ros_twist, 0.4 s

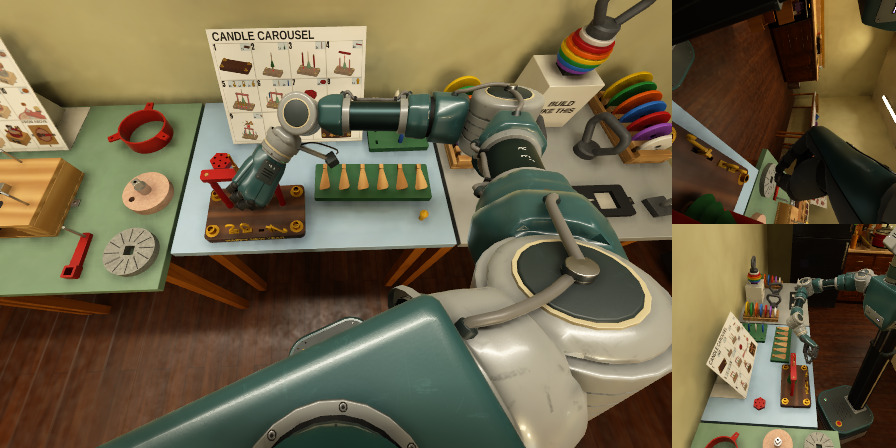R 448 40 1002, 35 57 -74, -84 55 2, 0, tips 14 41 123, 18 52 125, 7 44 68, -10 41 61, -21 40 55. Base. Camera 109 -27 1501, 38 -16 -91, -40 -92 0

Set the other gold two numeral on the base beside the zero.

twist: {linear: {x: -0.012, y: -0.017, z: -0.001}, angular: {x: -0.30, y: 0.28, z: -0.83}}
gripper: {position: 0.009}
thumb: {thumb_x: -0.001, thumb_y: -0.032, thumb_z: 0.004}
index: {index_x: -0.004, index_y: 0.034, index_z: 0.003}
middle: {middle_x: 0.000, middle_y: -0.001, middle_z: 0.015}
ring: {ring_x: -0.002, ring_y: 0.000, ring_z: 0.011}
little: {little_x: -0.001, little_y: -0.004, little_z: 0.009}
cmd_vel: {linear: {x: 0.000, y: 0.000}, angular: {z: 0.000}}
